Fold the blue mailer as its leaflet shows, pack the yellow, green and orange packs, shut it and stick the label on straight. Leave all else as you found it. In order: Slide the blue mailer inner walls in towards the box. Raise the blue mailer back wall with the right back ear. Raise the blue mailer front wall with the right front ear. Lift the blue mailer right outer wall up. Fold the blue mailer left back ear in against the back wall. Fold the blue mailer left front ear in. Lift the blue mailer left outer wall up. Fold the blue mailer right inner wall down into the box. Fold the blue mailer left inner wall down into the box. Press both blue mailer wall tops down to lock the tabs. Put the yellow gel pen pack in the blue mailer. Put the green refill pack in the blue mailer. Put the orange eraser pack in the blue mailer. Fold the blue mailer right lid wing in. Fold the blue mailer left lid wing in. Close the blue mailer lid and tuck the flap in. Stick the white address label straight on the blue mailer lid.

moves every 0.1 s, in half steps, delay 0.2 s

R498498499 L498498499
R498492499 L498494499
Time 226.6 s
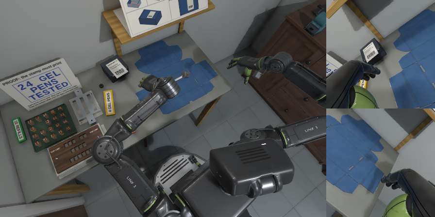C566 R609688385500600499438500578096t515488623i521606624m504606625r487607622l472604602e675638310 L502686355500600500561500421096t515512623i521394624m504394625r487393622l472396602e466652280

R499480497e500482500 L499480497e502482501
R499464497e500464500 L499464497e502464501
R498450499e500456500 L499450497e502454501
R498446499e500460500 L498448499e504454502
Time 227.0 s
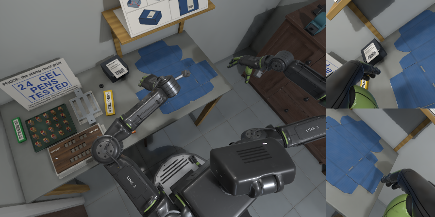C566 R609685385500600499438500578096t515488623i521606624m504606625r487607622l472604602e675636310 L502683355500600500561500421096t515512623i521394624m504394625r487393622l472396602e466651280

R499454497e502462501 L500454500e504458502
R499458497e502460501 L501458498e501460503
R498456499e500458500 L499458497e502458501
R498460499e500462500 L498460499e500460500
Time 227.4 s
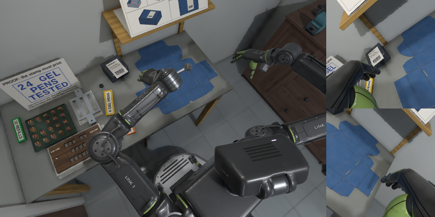C566 R609675385500600499438500578096t515488623i521606624m504606625r487607622l472604602e674627310 L502673355499600500561500421096t515512623i521394624m504394625r487393622l472396602e466641280

R499472497e502464501 L496474498e499468502
L499490497
hold
hold
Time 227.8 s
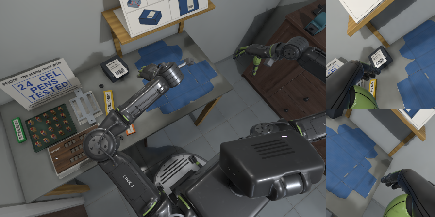C566 R609668385500600499438500578096t515488623i521606624m504606625r487607622l472604602e675619310 L502666355500600500561500421096t515512623i521394624m504394625r487393622l472396602e466633280

hold
hold
B499498500
B497492499
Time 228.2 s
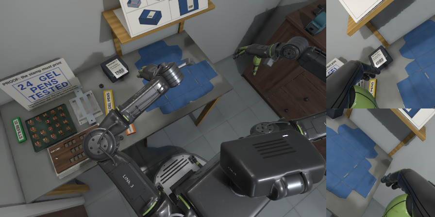C566 R609668385500600499438500578096t515488623i521606624m504606625r487607622l472604602e675618310 L502667355500600500561500421096t515512623i521394624m504394625r487393622l472396602e466633280

B495482499
B491470498
B488461498
B486453497
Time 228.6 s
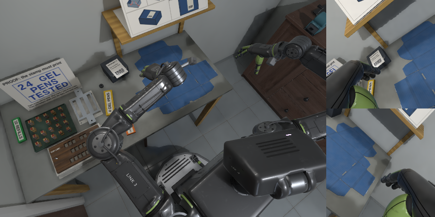C566 R614668387500600500438500579096t515488623i521606624m504606625r487607622l472604602e678618311 L506667357500600500561500421096t515512623i521394624m504394625r487393622l472396602e470633282

B484448496
B483446496
B483446497
B484448497
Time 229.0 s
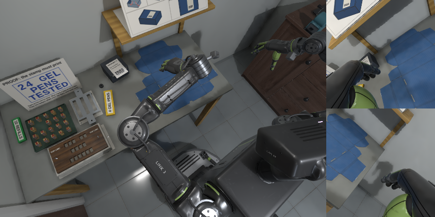C566 R636668394500600499439500579096t515488623i521606624m504606625r487607622l472604602e698618317 L529667366500600500560500420096t515512623i521394624m504394625r487393622l472396602e489633290

B485452497
B487459497
B490467498
B493477498
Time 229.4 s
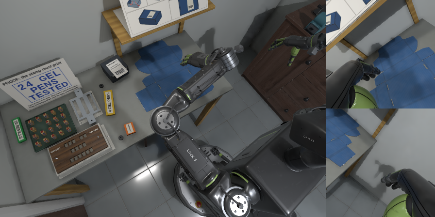C566 R657668401499600499440500580096t515488623i521606624m504606625r487607622l472604602e720618324 L549667373499600500560500420096t515512623i521394624m504394625r487393622l472396602e511633299

B497488499
hold
hold
hold
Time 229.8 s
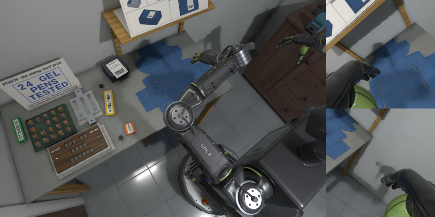C566 R668668404499600499440500580096t515488623i521606624m504606625r487607622l472604602e731618327 L561666377499600500559501419096t515512623i521394624m504394625r487393622l472396602e521633302

hold
hold
hold
hold
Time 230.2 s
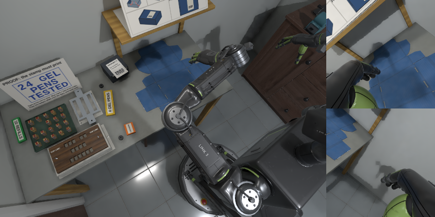C566 R667668404500600499440500580096t515488623i521606624m504606625r487607622l472604602e731618327 L560667377500600500559500419096t515512623i521394624m504394625r487393622l472396602e521633303

hold
hold
hold
Lt507496501i500497499m500499500
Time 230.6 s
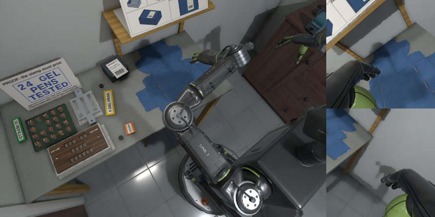C566 R668668404500600499440500580096t515488623i521606624m504606625r487607622l472604602e731618327 L560667377499600500559500419096t515512623i521394624m504394625r487393622l472396602e521633303

Lt537473501i501491496m500491499r500496499
Lt557443487i503475486m500478495r498487495l497496497
Lt549419466i505470479m500462483r496472485l494491493
Lt509414453i504473478m500465480r496470480l490484486
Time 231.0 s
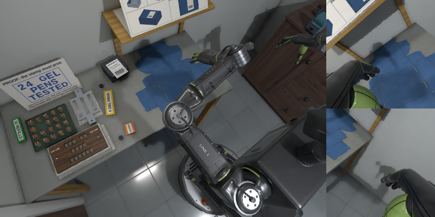C566 R668668404500600499440500580096t515488623i521606624m504606625r487607622l472604602e731618327 L560667377499600500559500419094t541497625i522389622m504388625r487390621l472395602e521633303

Lt485441465i503485485m500479484l491484485
Lt479471483i501495495m501492492r499491492l495493493
Lt488491496i499500500m500500499l498498497
Lt496506505i493523517m499525515r500511509l499501501
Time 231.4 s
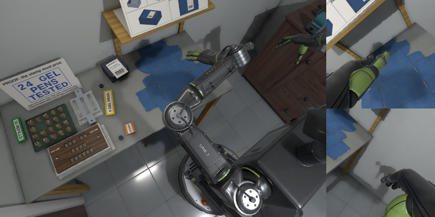C566 R668668404500600499440500580096t515488623i521606624m504606625r487607622l472604602e731618327 L560667377500600500559500419034t566403578i526361602m504349605r483359601l462381590e521633303

Lt493521512i491557526m499575515r502551521l502523512
Lt483535511i493578518m502599479r505590499l510562506
Lt471543500i498562503m503571454r506584459l515574476
Lt473534493m503529460r505546447l511549456
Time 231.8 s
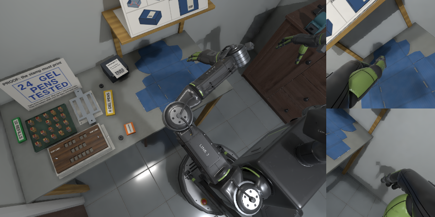C566 R668668404500600499440500580096t515488623i521606624m504606625r487607622l472604602e731618327 L560667377500600500559500419000t554413586i518402626m503406625r484393619l463397601e521633303

Lt483522495i501512497
Lt491510497i500503500m500502493l503501486
Lt496503498i500502500m500500495l501500496
Lt498502498i500501500
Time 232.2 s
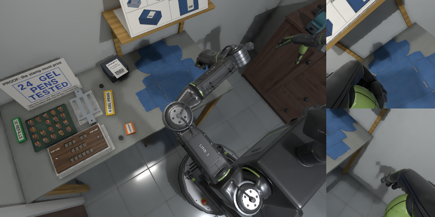C566 R668668404500600499440500580096t515488623i521606624m504606625r487607622l472604602e731618327 L560667377500600500559500419000t524453582i517450625m506456579r490460567l477461562e521633303

R497500501 Lt499501499i500502499
R496502505500498500500
R492504509501496498500e505518519
R489506515503496499500e506528527
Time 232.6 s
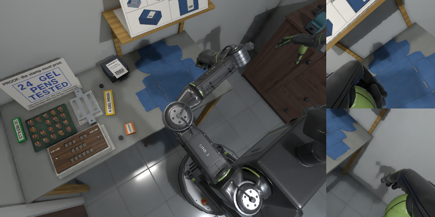C566 R667668405500600499440500580096t515488623i521606624m504606625r487607622l472604602e731618327 L560667377500600500559500419000t522456580i517453624m506456574r490460567l478461560e521633303

R487508520503496499500e504530532
R484510526503494497500e502536540
R479514528503494497500e500540546
R475516533505494498500e496544550
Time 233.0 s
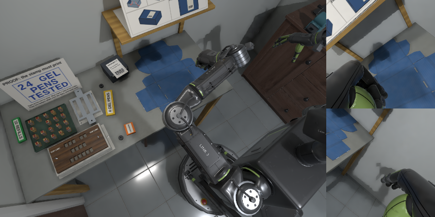C566 R665670409500600501437500578096t515488623i521606624m504606625r487607622l472604602e732623333 L560667377500600500559500419000t521456580i518454624m506456574r490460567l478461560e521633303

R471518536505494498500e491550555
R467520540505494498500e487558560
R462522542505494498500e482562562
R458524543507496499500e475568563
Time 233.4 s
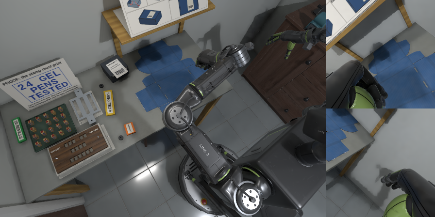C566 R660675417502600504433498575096t515488623i521606624m504606625r487607622l472604602e731632344 L560667377500600500559500419000t521456580i518454624m506456574r490460567l478461560e521633303

R452524545507498499500
R446524544506498501500
R440526542506500501500
R437528540
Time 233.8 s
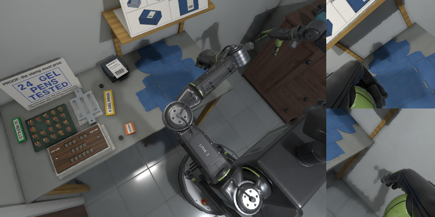C566 R652680426503600508431496573096t515488623i521606624m504606625r487607622l472604602e725647358 L560667377499600500559500419000t521456580i518454624m506456574r490460567l478461560e521633303

R431528538504504502500e436574553
R427528532503506503500e426572549
R425530526501506503500e421572542
R423528521501506503500e415568535
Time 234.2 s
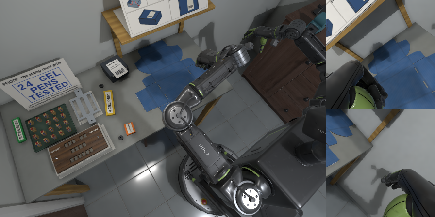C566 R638686435502599510432494573096t515488623i521606624m504606625r487607622l472604602e712662371 L560667377499600500559500419000t521456580i518454624m506456574r490460567l478461560e521633303

R419528515499506502500e411562529
R420528509497508501500e408558521
R419528502497508501500e407556514
R419526495497508501500e407548508
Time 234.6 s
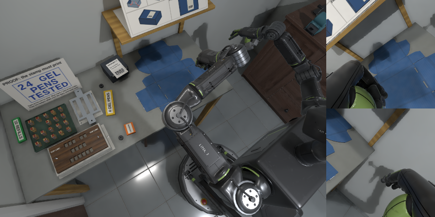C566 R619694441500600509436493577096t515488623i521606624m504606625r487607622l472604602e694677379 L560667377499600500559500419000t521456580i518454624m506456574r490460567l478461560e521633303

R422524490496508500500e410542502
R426520485494508499500e411534499
R429520478494508499500e415530494
R434516476494506499500e422524490
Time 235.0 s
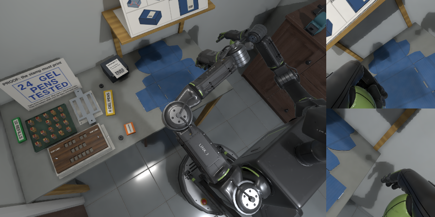C566 R602700440500600505441496581096t515488623i521606624m504606625r487607622l472604602e674688381 L560667377500600500559500419000t521456580i518454624m506456574r490460567l478461560e521632303

R439516474494506498500e429520487
R446514474494506498500e436516487
R452510475494504498500e443512486
R458506475496504500500e452510486
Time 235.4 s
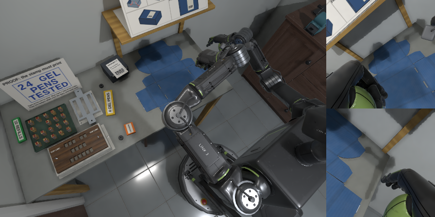C566 R588704435502600500445501584096t515488623i521606624m504606625r487607622l472604602e657693379 L560667377500600500559500419000t521456580i518454624m506456574r490460567l478461560e522632303

R466504479496502498500e460506487
R475504483496502498500e469504491
R482500486e479502493
R491500492e488502497
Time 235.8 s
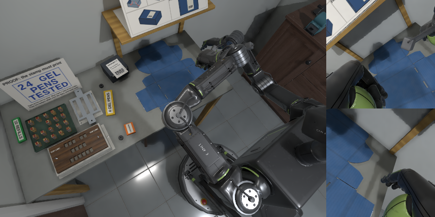C566 R580706430502600497447504585096t515488623i521606624m504606625r487607622l472604602e647695376 L560667377500600500559500419000t521456580i518454624m506456574r490460567l478461560e522632303

R495498496
R499498497
hold
hold
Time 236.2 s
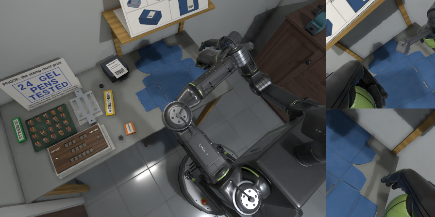C566 R578706429503600496448505585096t515488623i521606624m504606625r487607622l472604602e644696375 L560667377500600500559500419000t521456580i518454624m506456574r490460567l478461560e522633303

hold
hold
R500496496
R500494496
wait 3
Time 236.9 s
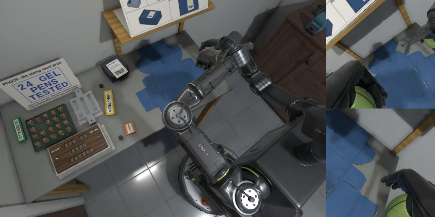C566 R578706429502600496448505585096t515488623i521606624m504606625r487607622l472604602e644696375 L560667377500600500559500419000t521456580i518454624m506456574r490460567l478461560e522633303

L498498499
L490500509503502497500
L473506523506506492500e485530495
L448514540509508489500e475552491
R499498497 L419526552514510489500e469572486
L390538557517510490500e463586475
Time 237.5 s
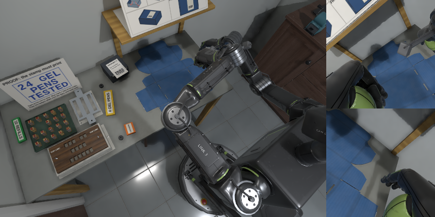C566 R578706429502600496448505585096t515488623i521606624m504606625r487607622l472604602e644696375 L558667379501600501558501419000t521456580i518454624m506456574r490460567l478461560e520635303

Re500496500 L360556551519506495500e464596467
L336574536520502504500e466598459
L322592514515500511500e471602450
L322600493510498517500e478592449
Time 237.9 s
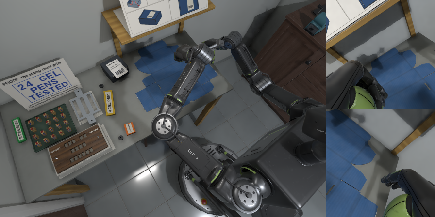C566 R578706429502600496448505585096t515488623i521606624m504606625r487607622l472604602e644695375 L535676392509599512552506415000t521456580i518454624m506456574r490460567l478461560e513652298

L335600474506496520500e483578449
L364592463502496520500e489566454
L399570462499496517500e494546465
L441542475499498513500e498526480
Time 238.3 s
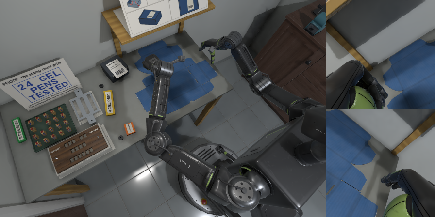C566 R578706429502600496448505585096t515488623i521606624m504606625r487607622l472604602e644696375 L498697392498598519551517416000t521456580i518454624m506456574r490460567l478461560e508671288

L477516488
hold
hold
hold
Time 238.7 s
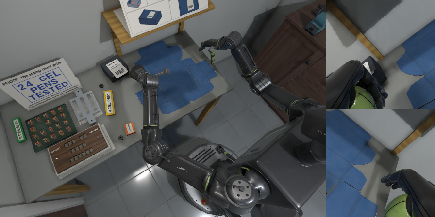C566 R577706428502600496448505585096t515488623i521606624m504606625r487607622l472604602e644696375 L483707386490598517551520416000t521456580i518454624m506456574r490460567l478461560e507677283

hold
hold
hold
L503494499
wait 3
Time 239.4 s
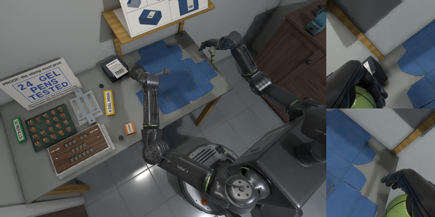C566 R578706429503600496448505585096t515488623i521606624m504606625r487607622l472604602e644696375 L483707387489598517551521416000t521456580i518454624m506456574r490460567l478461560e507677283

R502518496 L502518496
R502544494 L502544494
R501570494 L501570492500498500500
R501580494 L501582492
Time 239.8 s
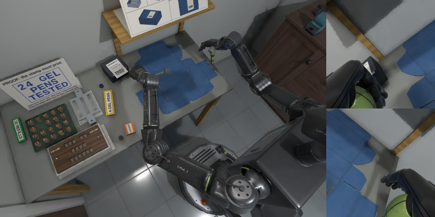C566 R578707428502600496448505585096t515488623i521606624m504606625r487607622l472604602e644697374 L483708387489598518551521416000t521456580i518454624m506456574r490460567l478461560e507678282

R501570494 L503570493
R502548496501500498500 L502548494
R502532496 L502532496
R502526496500500500500 L501526498
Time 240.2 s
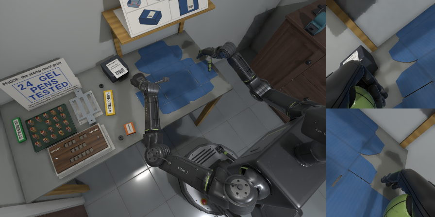C566 R578723427503600495448505585096t515488623i521606624m504606625r487607622l472604602e647704370 L483724385489598517552520417000t521456580i518454624m506456574r490460567l478461560e510685280

R501520498 L503520499
R503518499 L503512499
L501510498
R503516499
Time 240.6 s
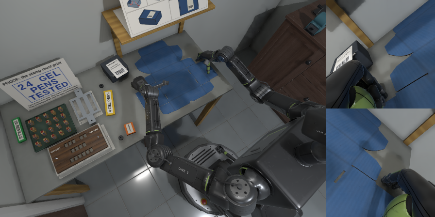C566 R578728427503600496448504585096t515488623i521606624m504606625r487607622l472604602e648706368 L483730385489598518551521417000t521456580i518454624m506456574r490460567l478461560e511688280

Rm500501501
Rm500502501
R503514497
R505506493m500503501 L504506495i500497501
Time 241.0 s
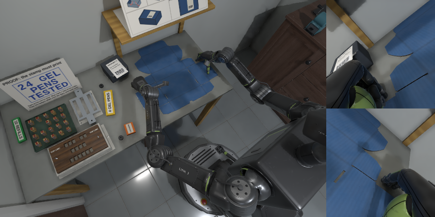C566 R577729427502600498448502585096t515488623i521606624m504605625r487607622l472604602e649706368 L483730385489598518551522417000t521456580i518454624m506456574r490460567l478461560e511688280

R507500488 L507502490
R512500483 L510502482i499497501
R517500475m501499501 L516502472i499497501
R527500457496498498500m501496502 L525502457500498500500e485510459
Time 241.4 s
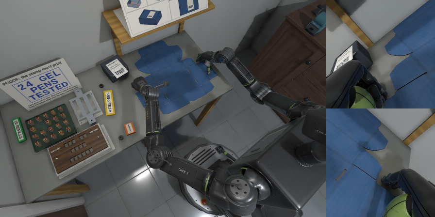C566 R578728426502600497448503585096t515488623i521606624m504610625r487607622l472604602e649706367 L484730384489598518551521417000t521456580i517452625m506456574r490460567l478461560e511688279

R534500443496496498500m500494502 L532504442i500501500
R539502434496496498500m500494501 L535504435498496499500
R541502431496496498500m500493501 L537504431
R542502429496496498500 L539504430498496499500
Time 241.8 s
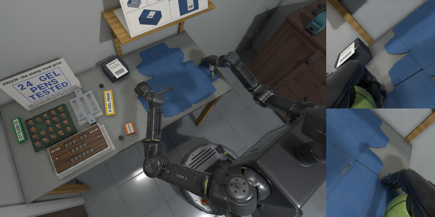C566 R583728419502600497447504584096t515488623i521607624m504611626r487607622l472604602e655710365 L489730377489598519552522417000t521456580i516447626m506456574r490460567l478461560e508690271

R541502431497496497500m500494501 L539504430498496499500i501504499
R540504432497496497500 L539504430496496498500
R538504438496496498500m500495500 L538506432496496498500i501505498e493500447
R530502452496496498500m500495500 L538506433i501506498
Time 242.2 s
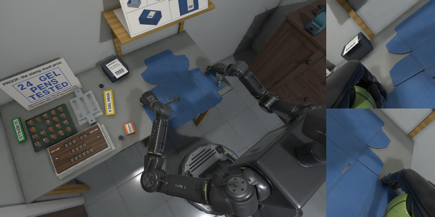C566 R592728403502600497444504583096t515488623i521606624m504607626r487607622l472604602e665716359 L498729361488597519555522419000t521456580i517448626m506456574r490460567l478461560e506694258

R519502467 L536506437497498501500
R510502482 L528506451i501506498
R505500493 L518504469496498498500
R500486500m500497501 L508490486i501506498
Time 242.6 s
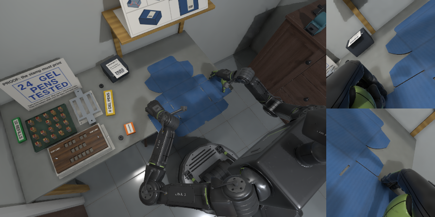C566 R597728394502600497442504582096t515488623i521606624m504605625r487607622l472604602e671718354 L505729348487597519556523420000t521456580i517450625m506456574r490460567l478461560e505694246

R499472506498496499500 L504474495i501506498
R510466513503480503500m500501500 L518456495498510499500i500502499
R521466518505462509500m500503500 L543450486498522499500i499499501
R529466528507446514500m500504499 L573462477499532502500
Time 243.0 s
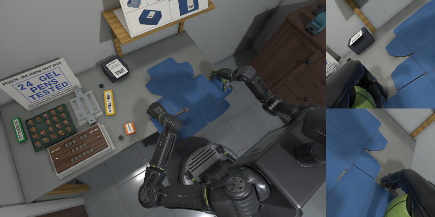C566 R597725395503600496440505580096t515488623i521606624m504602626r487607622l472604602e670718355 L507726345488598517556521420000t521456580i518456623m506456574r490460567l478461560e505693244

R528464545507434518500 L597480472499536502500i499497501
R522470570509430519500m500501500 L607494470498538499500e498494488
R513478591511432520500 L609500471496540498500
R505484589509440519500 L609502469496542498500
